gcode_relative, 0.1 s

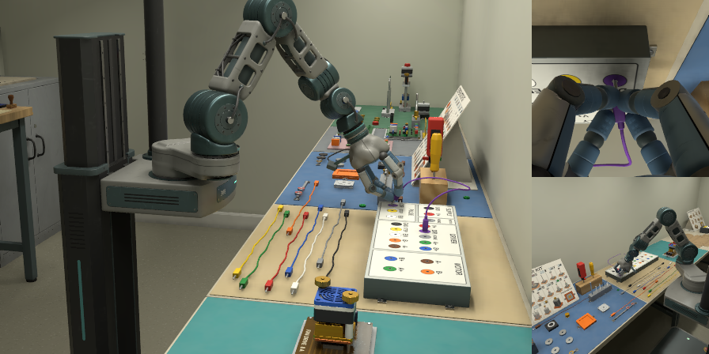R 578 116 75, 55 1 -83, 58 71 39, 14, tips 0 -13 156, 8 0 156, 0 20 156, -20 0 156. Base. Camera 617 -1551 525, -21 95 -24, 98 22 1

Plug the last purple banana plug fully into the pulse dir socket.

G91 G1 X-2.8 Y-1.2 Z0.3 A0.0 B0.8 C0.0 S0.0
M100 (thumb) 0.0 6.4 -5.1
M100 (index) -9.3 0.0 -8.1
M100 (middle) 0.0 -8.3 -7.1
M100 (ring) 9.2 0.0 -7.1
